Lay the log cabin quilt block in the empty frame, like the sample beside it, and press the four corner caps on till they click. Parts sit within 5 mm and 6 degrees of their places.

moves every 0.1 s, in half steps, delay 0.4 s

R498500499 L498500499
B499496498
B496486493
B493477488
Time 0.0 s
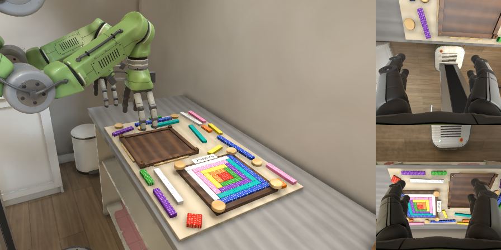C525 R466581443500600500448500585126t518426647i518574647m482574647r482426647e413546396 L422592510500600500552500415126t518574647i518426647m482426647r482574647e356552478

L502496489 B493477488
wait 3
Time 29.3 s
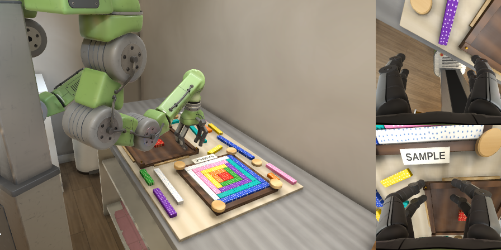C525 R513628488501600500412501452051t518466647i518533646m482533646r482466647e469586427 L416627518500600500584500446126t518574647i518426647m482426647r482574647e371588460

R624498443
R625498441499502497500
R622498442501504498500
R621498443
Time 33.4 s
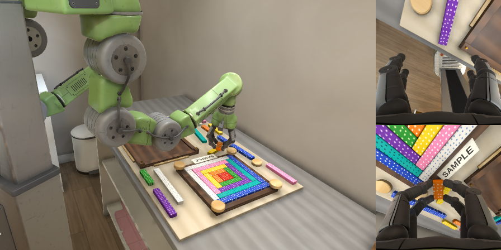C525 R534626487495599511405492531016t518484646i518516646m482516646r482484646e482589433 L416627518500600500584500446126t518574647i518426647m482426647r482574647e371588460

R360504508503550517500
R386514499503540514500
R418524494502530511500
R454528494500516507500
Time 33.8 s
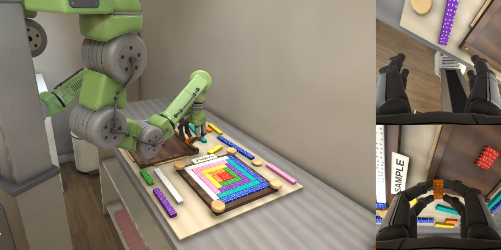C525 R505626496492598516425483564016t518484646i518516646m482516646r482484646e469593427 L416627518500600500584500446126t518574647i518426647m482426647r482574647e371588460

R482524498499506504500
hold
hold
R498500499
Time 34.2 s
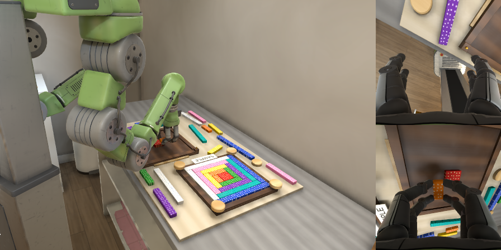C525 R482629496489597521449477583016t518484646i518516646m482516646r482484646e461601419 L416627518500600500584500446126t518574647i518426647m482426647r482574647e371588460

hold
Rt500507497i500489496m500489496r500511496 L500498500500498500500t500497500i500503500m500503500r500497500
R500506500499500502500t500503499i500496499m500496499r500504499 L506498506500488500500t500492500i500509500m500509500r500491500
R501514503498500503500t500499500i500501500m500501500r500499500 L515500517500476500500t500488500i500512500m500512500r500488500e514496519
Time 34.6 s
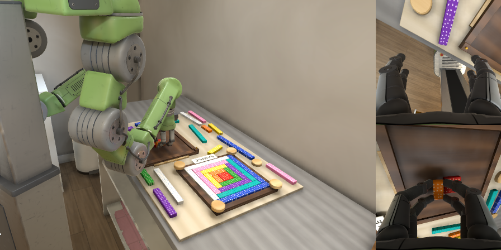C525 R480632496488597521451476584016t518484646i518516646m482516646r482484646e461602418 L416627518500600500584500446126t518574647i518426647m482426647r482574647e371588460

R501514506498500503500t500499500i500501500m500501500r500499500 L529500536500454500500t500490500i500511500m500511500r500489500e527496535
R498508506t500498500i500502500m500502500r500498500 L541498551500434500500t500492500i500511500m500511500r500489500e539494550
R498504503t500498500i500502500m500502500r500498500 L549498561500422500500t500494500i500511500m500511500r500489500e547496560
R497500501t500495500i500505500m500505500r500495500 L552498563501416498500t500495500i500511500m500511500r500489500e549492564
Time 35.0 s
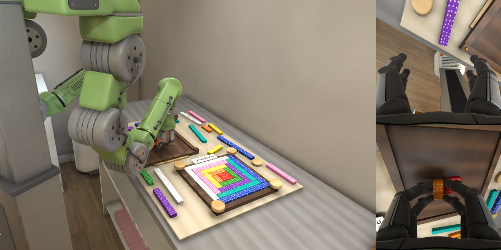C525 R480632496488597521451476584017t518483646i518516646m482517646r482483646e461603418 L416627519500600500586500449124t518570647i518430647m482430647r482570647e371588461

R498490499t500495500i500505500m500505500r500495500 L552498566503414499500t500494500i500511500m500511500r500489500e549496564
R500480500500498500500i500505500m500505500r500496500 L551498565503414499500t500493500i500511500m500511500r500489500
R511476509502490497500t500498500r500497500 L552498563503414499500t500492500i500511500m500511500r500489500
R524478525501478491500 L552498566501414498500t500491500i500512500m500512500r500488500
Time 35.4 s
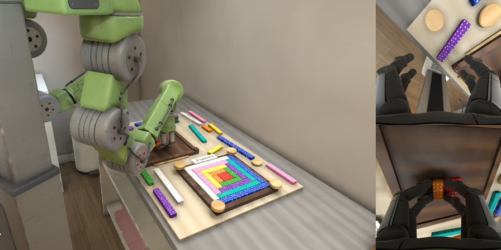C525 R479635497486597520452476584022t518481646i518519646m482519646r482481646e461603419 L424627528500600499599500488097t518558647i518445647m482445647r482555647e379587470

R545484551501460484500 L554498567501414498500t500491500i500512500m500512500r500488500
R562492572503442478500 L552498566503414499500t500491500i500512500m500512500r500488500
R577498587502430475500 L552498566503412499500t500491500i500512500m500512500r500488500
R584498591500426471500 L551498565501414498500t500488500i500506500m500506500r500494500
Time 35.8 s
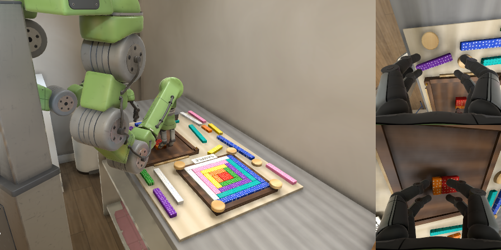C525 R480632498487597520449476583032t518476646i518524646m482524646r482476646e462602421 L435627541500600499588501547075t518549647i518458647m482458647r482542647e389586484

R585496592498424470500 L551498565501414498500t500488500i500505500m500505500r500495500
R583496593497422472500 L551498565503414499500t500494499i500502499m500502499r500498499
R583498593496422473500 L552498563503414499500t500493498i500514496m500514496r500486496
R584498594494422472500 L548502558503418499500t500497500i500501500m500501500r500499500
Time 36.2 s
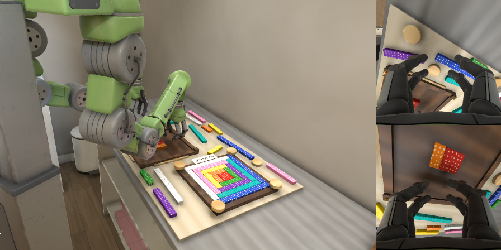C525 R490630509492598517425483563033t518475646i518525646m482525646r482475646e468597435 L444627554499600500552501585053t518539647i518471647m482471647r482529647e400587497

R583498593493424474500 L539516547501434498500t500495499i500505499m500505499r500495499
R579500588492428476500 L527530532501452498500t500498501i500494502m500494502r500506502
R562508570492442480500 L512534518501474498500
R545518549493458486500 L504530505
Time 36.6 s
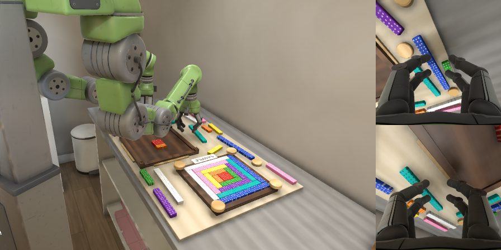C525 R510630531503599512400502508033t518475646i518525646m482525646r482475646e477587455 L457627569499600499486500599031t518527646i518479646m482479646r482521646e410583510

R524520525498476492500 L498516499i500498500m500498500r500502500
R509518508501490496500
hold
R498504499 L498498496
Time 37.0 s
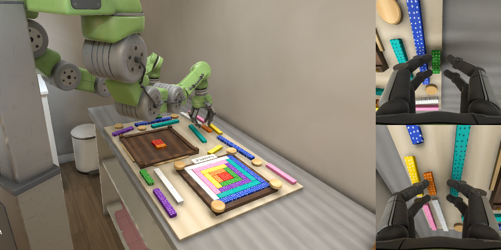C525 R526631548513599509410515460033t518475646i518525646m482525646r482475646e485574472 L463633577499600499452501588028t518523646i518479646m482479646r482521646e416579517

hold
hold
R498498496
hold
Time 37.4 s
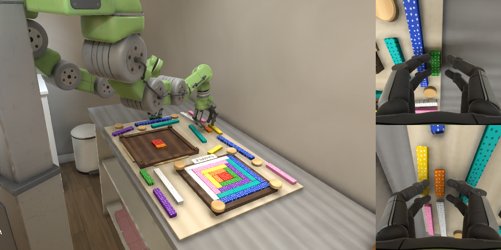C525 R529635552516598509415518450033t518475646i518525646m482525646r482475646e487570476 L463635577500600500452500588030t518523647i518477647m482477647r482523647e415580517

L498496496
L496496495
hold
hold
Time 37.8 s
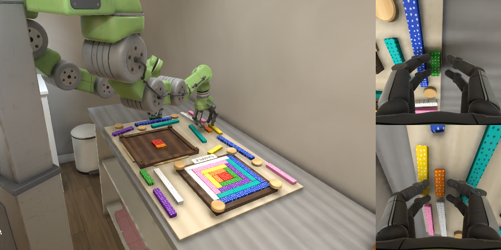C525 R529635552516598509415518450033t518475646i518525646m482525646r482475646e487571476 L463635577500600500452500588030t518523647i518477647m482477647r482523647e415580516

hold
R499510497t500505500i500496500m500495500r500505500 L496506502t500506500i500495500m500495500r500505500
R501522496503500499500t500510500i500490500m500490500r500510500 L491514506502498501500t500508500i500492500m500492500r500508500
R499518494t500502499i500496499m500496499r500504499
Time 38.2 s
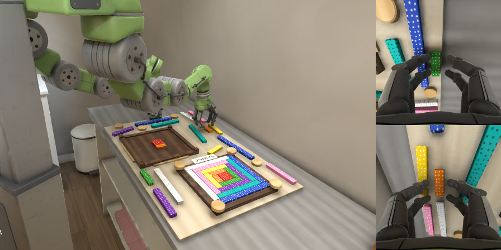C525 R529635552516598509415518450033t518475646i518525646m482525646r482475646e487571476 L463635577500600500452500588030t518523647i518477647m482477647r482523647e415581516

Rt500500501i500500501m500499500r500500501 L497502498i500496500m500496500r500504500
Rt500499501i500497501m500497501r500503501 L504498491
Rt500503499i500496499m500496499r500504499 L505498484
Rt500509497i500489496m500489496r500512496 L508498481
R499498497t500513495i500484493m500483493r500517493 L507500483
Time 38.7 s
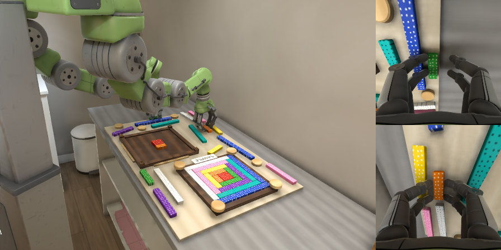C525 R529638552516598510415519450021t518482646i518519646m482518646r482482646e487572475 L462637578500600500451500587043t518530647i518471647m482471646r482529647e415581517

R499482497t500511496 L502504494
R496466495i500486495m500485495 L494508506
R486456486 L493508507
R468460472m500486495
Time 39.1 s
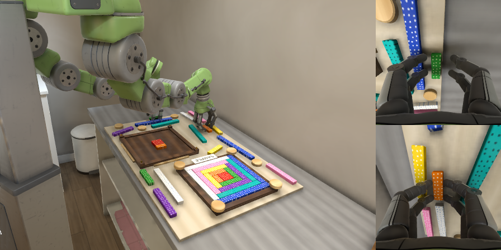C525 R529638552516598510415519450018t518482646i518516646m482516646r482483646e487572475 L463637576500600500451499587045t518531647i518470647m482470647r482531647e415582515

R440474449
R413490428499500497500
R397500413 Li500499500
R390498408499502497500
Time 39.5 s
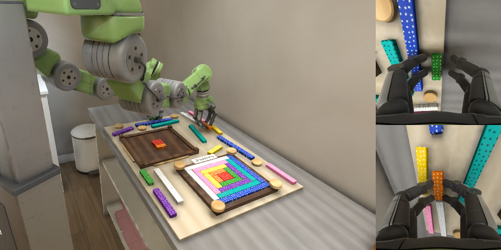C525 R528633551516598510415519450016t518484646i518515645m482515646r482484646e486573474 L463638576500600500451500587044t518531647i518470646m482470646r482531647e415582516

R389500407
R389502407499500497500
R389502407
R390502406498500499500
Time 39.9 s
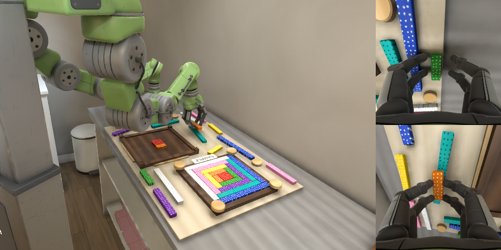C525 R513630538518598511416521450016t518484646i518515645m482515646r482484646e476584460 L463638576500600500451500587045t518531647i518470646m482470647r482531647e415582516

R391502407500502500500
R397502413
R415506429498500499500e484502434
R439510450498500499500e493500452
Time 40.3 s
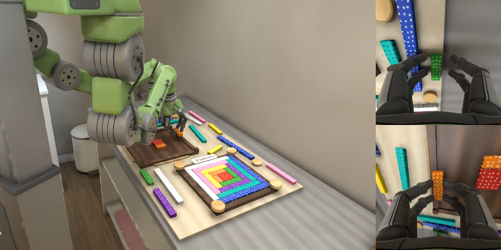C525 R491630520520597512416523451016t518484646i518515645m482515646r482484646e464592440 L463638576500600500451500587045t518531647i518469646m482470647r482531647e415582516

R467512471
R487512487
hold
R498502499
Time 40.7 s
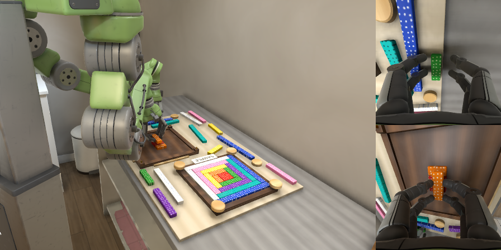C525 R471630503521597513416525452016t518484646i518515645m482515646r482484646e458595422 L463638576500600500451500587045t518531647i518469646m482470647r482531647e415582516

hold
hold
R501504498t500508497i500490497m500489496r500512496 L502500494t500497500i500503500m500503500r500497500
R500512500502498501500t500503499i500497499m500496499r500504499 L506500492499502497500t500491500i500508500m500508500r500492500
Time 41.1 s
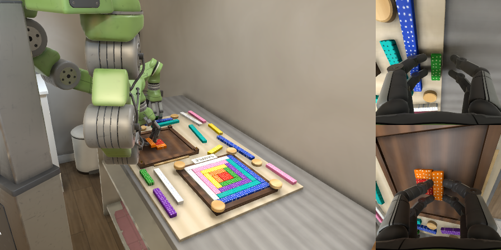C525 R466632499521597512416525452016t518484646i518515645m482515646r482484646e458595418 L463638576500600500451500587045t518531647i518469646m482470647r482531647e415581516

R503512502t500499500i500501500m500501500r500499500 Lt500488500i500512500m500512500r500488500
R506508502t500499500m500501500r500499500 L501500496500500500500t500488500i500511500m500512500r500488500
Rt500498500i500501500m500502500r500498500 Lt500497499i500504499m500504499r500496499
R501498498t500498500i500502500m500502500r500498500 Lt500493498i500509497m500509497r500490497
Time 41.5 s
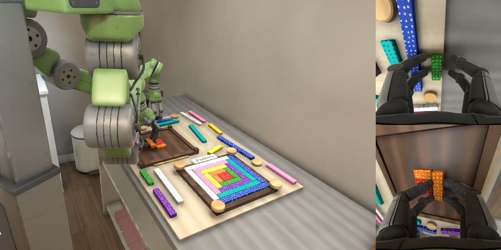C525 R466633499521597512416524452016t518484646i518516646m482515646r482483646e458595418 L463638576500600500451500587042t518529647i518471646m482471647r482529647e415581516

R498478499t500495500i500506500m500506500r500495500 Lt500499500i500500501m500501500r500499500
R503454499t500495500m500506500r500495500 Lt500495499i500506499m500506499r500494499
R518424502502504501500i500505500m500505500r500496500 Lt500491497i500512496m500512496r500488496
R542406506501510503500i500503501 L499496497t500488495i500517493m500517493r500484493
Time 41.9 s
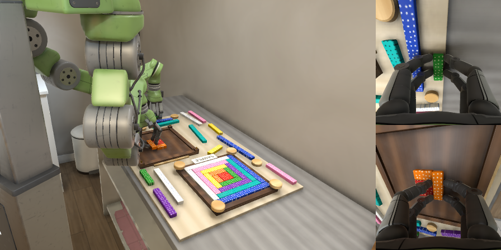C525 R467634500520597513416524451020t518481646i518517646m482518646r482481646e458596418 L464638575500600500452500588021t518518646i518481646m482482646r482518646e415582515

R579410511501516506500t500499501r500498500 L499482497r500485494
R612426512501522506500r500499500 L501466496t500490496
R635456503501526506500m500501500 L499456483498500499500
R643482491502528508500 L500460460497500498500m500515494
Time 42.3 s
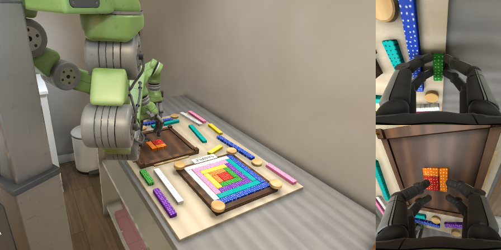C525 R469626500520597513416524452030t518476646i518523646m482523646r482477646e458593420 L464638575500600500452500588017t518516646i518483646m482483646r482517646e415582515

R645496476503530507500 L501474426493500496500
R645498466501530506500 L502488396489500495500
R641500454501530506500 L502498374487498494500
R637500444501530506500 L503500368486498493500
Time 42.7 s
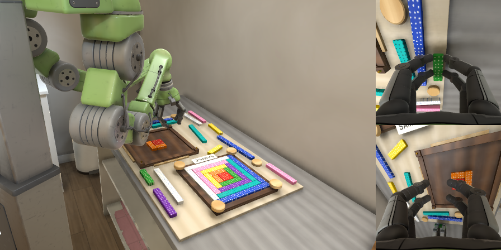C525 R493611502517598511408520467033t518475647i518525647m482525646r482475647e462584428 L464632573501600499452501588016t518515646i518483646m482484646r482516646e415581515

R632500434501530506500 L503502365484498495500
R628500426499530504500 L503500365484500495500
R622500420499530504500 L502502367484500495500
R618500412499530504500 L500502373486500493500
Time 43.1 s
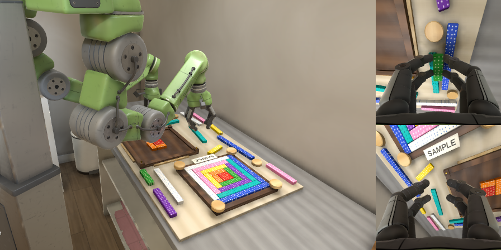C525 R522611495513599509402514487033t518475647i518525647m482525646r482475647e472582433 L464630552505600494451508587016t518515646i518483646m482484646r482516646e411588504

R610500405499530504500 L499506396487498494500
R608500399499530504500e563480481 L499508425491500496500
R603500395498530503500e563478477 L500510460
R598500392498530503500 L499510483
